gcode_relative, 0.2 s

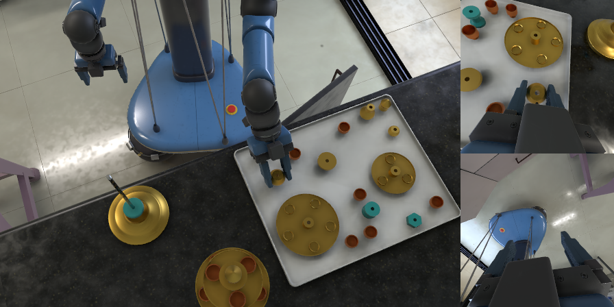R 240 -220 -1, 0 0 -100, 0 -100 0, 94. L 577 218 35, 61 20 -77, 31 -95 0, 41. Base. Camera 910 74 1062, -37 3 -93, 8 100 0

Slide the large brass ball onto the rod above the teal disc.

T2 G91 G1 X2.0 Y-14.0 Z29.9 A0.0 B0.0 C0.0 S31.6
